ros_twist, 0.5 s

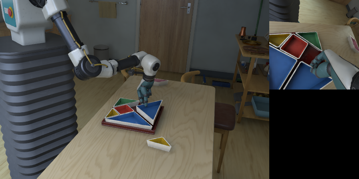R 365 -412 809, -12 -40 -91, 27 87 -42, 0, tips 14 40 125, 23 52 126, 7 53 125, -10 43 56, -22 42 50. Base. Camera -487 -1224 1413, 63 66 -41, 73 -68 3

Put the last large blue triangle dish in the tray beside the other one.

twist: {linear: {x: -0.002, y: -0.002, z: -0.049}, angular: {x: 0.00, y: 0.00, z: 0.00}}
gripper: {position: 0.000}
thumb: {thumb_x: 0.000, thumb_y: 0.000, thumb_z: 0.000}
index: {index_x: 0.000, index_y: 0.000, index_z: 0.000}
middle: {middle_x: 0.000, middle_y: 0.000, middle_z: 0.000}
ring: {ring_x: 0.000, ring_y: 0.000, ring_z: 0.000}
little: {little_x: 0.000, little_y: 0.000, little_z: 0.000}
cmd_vel: {linear: {x: 0.000, y: 0.000}, angular: {z: 0.000}}
